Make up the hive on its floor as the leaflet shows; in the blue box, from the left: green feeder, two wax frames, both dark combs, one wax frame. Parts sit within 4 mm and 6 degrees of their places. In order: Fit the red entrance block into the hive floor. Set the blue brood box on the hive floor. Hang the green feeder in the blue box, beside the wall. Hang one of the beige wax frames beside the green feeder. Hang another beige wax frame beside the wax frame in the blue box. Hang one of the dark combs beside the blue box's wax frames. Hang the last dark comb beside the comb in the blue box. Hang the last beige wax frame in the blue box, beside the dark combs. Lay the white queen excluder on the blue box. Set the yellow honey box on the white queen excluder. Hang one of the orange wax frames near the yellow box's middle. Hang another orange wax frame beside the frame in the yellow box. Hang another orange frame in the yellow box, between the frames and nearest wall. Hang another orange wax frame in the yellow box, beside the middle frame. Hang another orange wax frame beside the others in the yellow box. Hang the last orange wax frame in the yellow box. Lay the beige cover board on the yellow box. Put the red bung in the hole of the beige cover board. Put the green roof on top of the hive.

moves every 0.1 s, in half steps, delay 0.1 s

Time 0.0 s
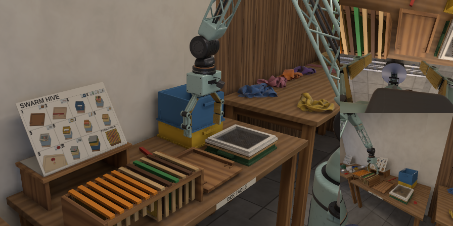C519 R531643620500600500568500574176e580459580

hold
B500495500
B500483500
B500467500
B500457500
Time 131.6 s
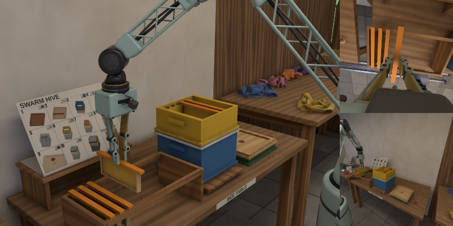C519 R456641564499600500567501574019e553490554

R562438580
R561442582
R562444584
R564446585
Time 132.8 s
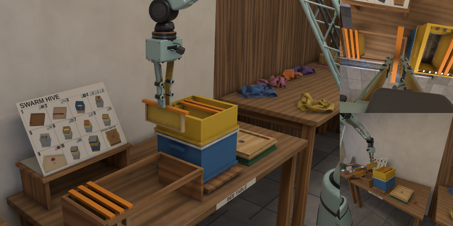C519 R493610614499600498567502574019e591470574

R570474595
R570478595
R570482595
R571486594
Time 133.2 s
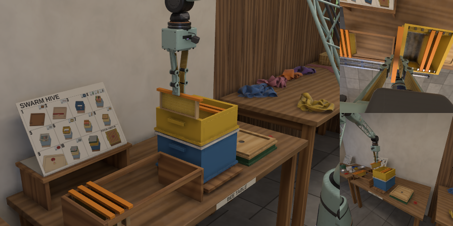C519 R509603635499600498567502574019e600467579

R572490594
R571496596
R571500596
R570504595
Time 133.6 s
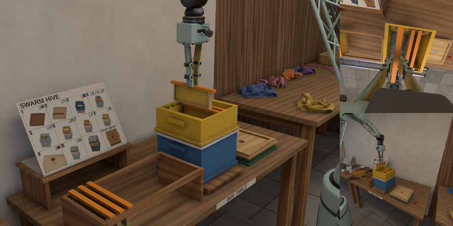C519 R523600654499600498567502574019e606467586

R569506593
R562510584
R551512570
R536512548
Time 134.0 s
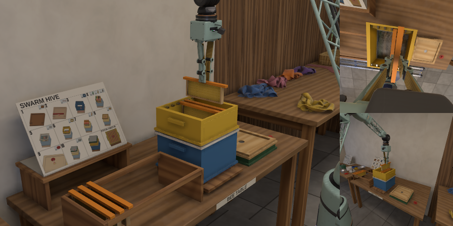C519 R537601672499600498567502574019e610468595

R523508530
R510504515
hold
hold
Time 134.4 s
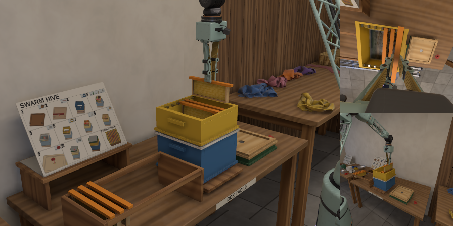C519 R543603680500600499567501574019e611469598

hold
R498514499
R499530497
R498554499
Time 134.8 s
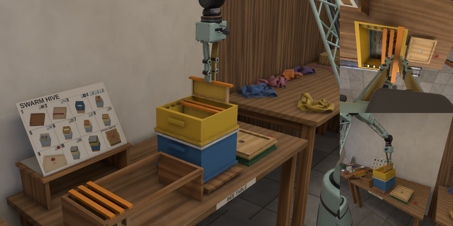C519 R543604680500600500567500574019e611469598

R501568498502500501500
R500574500
R501566498
R500552500
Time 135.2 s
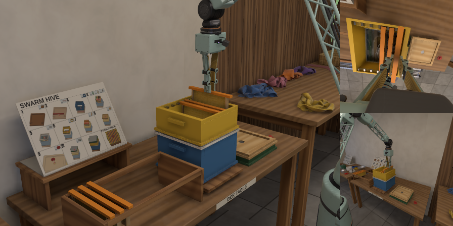C519 R542617679501600500567500574019e607472602

R500542500
R500528500
R500520500
R500512500
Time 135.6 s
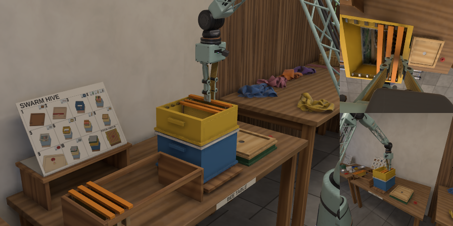C519 R542626679500600500567500574019e605474605

R500504500
hold
hold
R500500500500500500510
R500500500500500500506
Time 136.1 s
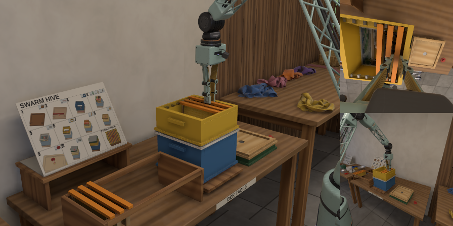C519 R542627679500600500567500574019e604474606

hold
hold
R498494499
R497478496
